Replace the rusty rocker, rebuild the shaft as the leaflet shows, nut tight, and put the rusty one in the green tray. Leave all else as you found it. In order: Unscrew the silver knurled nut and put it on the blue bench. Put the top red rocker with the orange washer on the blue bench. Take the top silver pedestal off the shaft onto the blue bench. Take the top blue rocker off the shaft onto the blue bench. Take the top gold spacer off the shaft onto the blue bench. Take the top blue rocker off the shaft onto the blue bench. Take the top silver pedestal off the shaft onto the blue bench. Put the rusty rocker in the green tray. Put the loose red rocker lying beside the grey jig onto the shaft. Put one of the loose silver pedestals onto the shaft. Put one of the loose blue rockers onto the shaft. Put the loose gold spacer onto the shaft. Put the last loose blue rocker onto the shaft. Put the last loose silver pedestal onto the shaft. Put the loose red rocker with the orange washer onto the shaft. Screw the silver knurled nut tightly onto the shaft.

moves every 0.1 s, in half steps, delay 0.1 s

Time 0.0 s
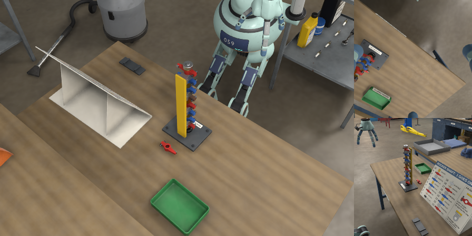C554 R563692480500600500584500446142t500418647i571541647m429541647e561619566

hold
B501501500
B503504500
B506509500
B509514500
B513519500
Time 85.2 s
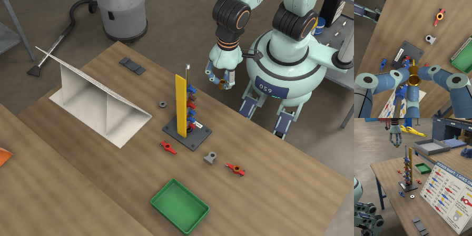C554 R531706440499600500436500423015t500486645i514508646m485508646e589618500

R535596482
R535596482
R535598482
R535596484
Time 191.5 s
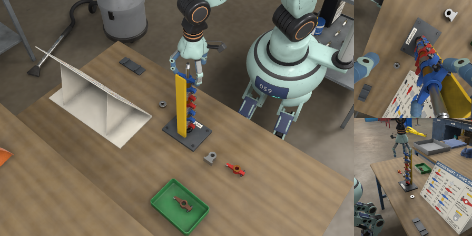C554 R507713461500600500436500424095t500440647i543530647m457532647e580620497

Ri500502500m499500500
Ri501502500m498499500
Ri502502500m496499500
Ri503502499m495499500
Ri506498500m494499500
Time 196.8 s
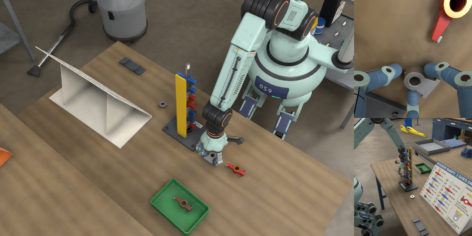C554 R526785423500600500436500423035t500474647i523513647m478513647e556651459

Rt500506500i495497500m505497500
Rt500505500i495497500m505497500
Rt500502499i497498499m504498499
Rt500506497i491496496m509495496
Rt500510495i486493493m514493493
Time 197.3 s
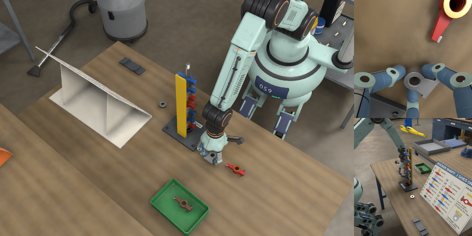C554 R526785423500600500436500423027t500479647i520511648m481510648e556650459

Ri487493493m513493493
Rt500507497i489494495m511495495
hold
hold
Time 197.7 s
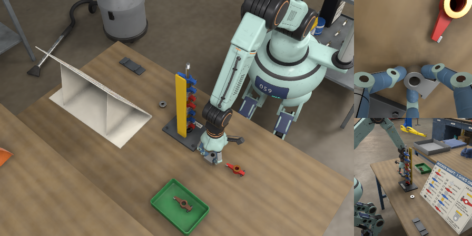C554 R526785423500600500436500423024t500481646i519511647m482509647e556651459

R500492500
R500480500
R500462500
R500448500
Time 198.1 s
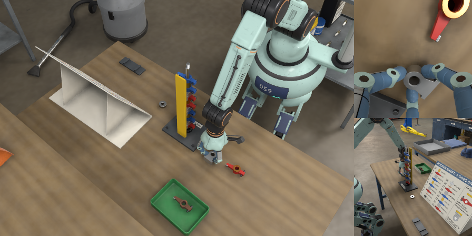C554 R526783423500600500436500423024t500481646i519511647m482509647e557649460

R500446500i488494494m512496494
R500456500t500508497i487493494m513495494
R500474500i485493493m514495493
R500490500t500509496i484492492m515495493
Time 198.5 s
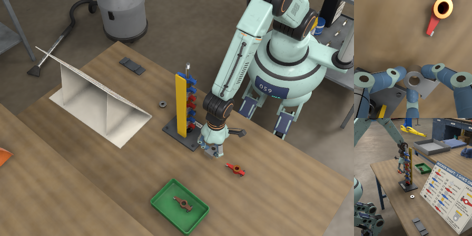C554 R526773423500600500436500423024t500481646i519510647m483509647e561643465

hold
hold
R497468503
R493434508
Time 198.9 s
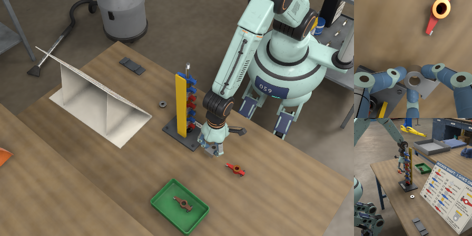C554 R526772423500600500436500423024t500481646i519510647m483509647e561642465

R490412513
R489400517
R489394517
R487390516
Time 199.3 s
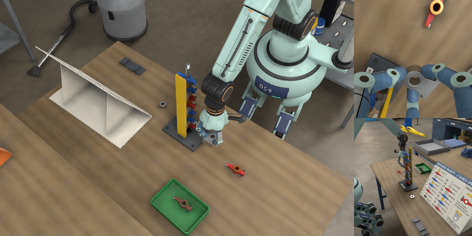C554 R524754425500600500436500423024t500481646i519510647m483509647e567633474

R488390514
R489392515
R488394514
R487394516
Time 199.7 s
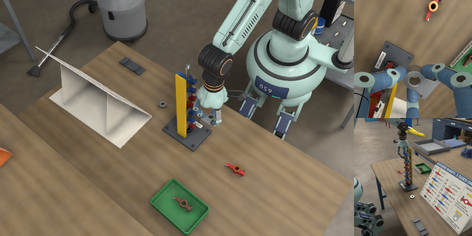C554 R521730429500600499436499423024t500481646i519510647m483509647e574626484

R487394516
R487392516t500508497i484493492m516496493
R487394516
R483400521
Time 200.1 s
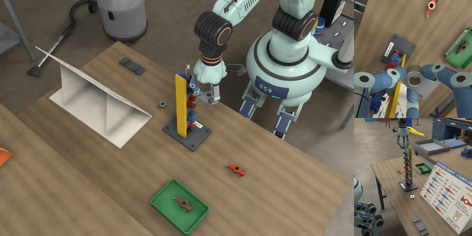C554 R519707433500600499436499423024t500481646i519511647m483509647e579622491

R473414539
R461440558
R453470567
R451496571
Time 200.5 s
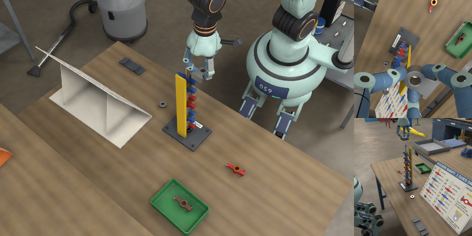C554 R513688441500600500436500423024t500482646i520511647m483510647e581620495

R460514559
R469520548
R483516525
hold
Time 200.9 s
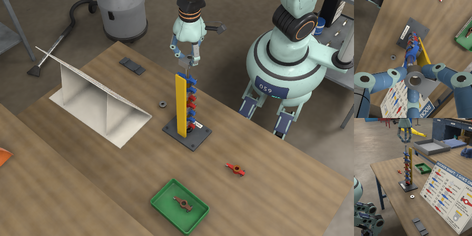C554 R504690454500600499436500423024t500482646i520511647m483510647e579620496

hold
hold
R500508500500496500500t500507497i483494491
R500518500500494500500
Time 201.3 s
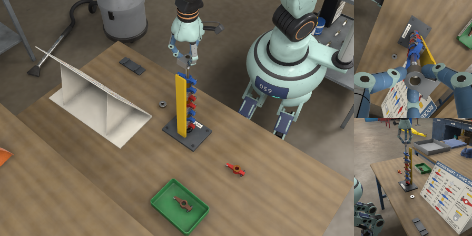C554 R504691455500600500436500423024t500482646i520511647m483510647e579620496

R500522500
R500524500
R500530500
R500538500
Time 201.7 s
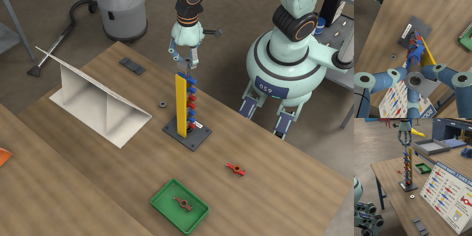C554 R504695455500600500438500421024t500482646i520511646m483510647e579620496

R500548500
R499552497
R499542497
R498526499t501506498
